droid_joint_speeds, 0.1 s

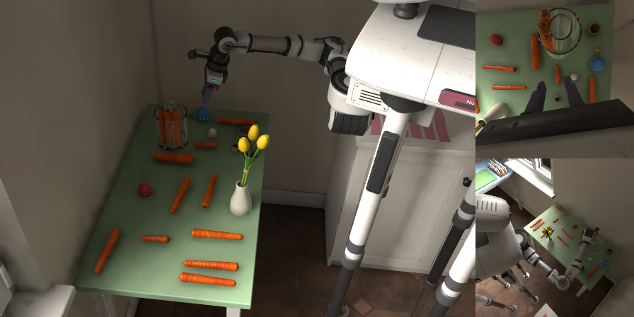R joints 71 86 -80 112 -95 83 10, 744 -100 229, 28 12 -95, 50 -86 3, 36. Torso joints 676. Base. Camera 60 1077 1161, 32 -68 -67, -89 -45 3

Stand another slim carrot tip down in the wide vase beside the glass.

[0.84, -0.21, 0.00, 0.40, -0.01, -0.21, -0.15, 0.67, -0.016, 0.000, 0.000, 0.00]
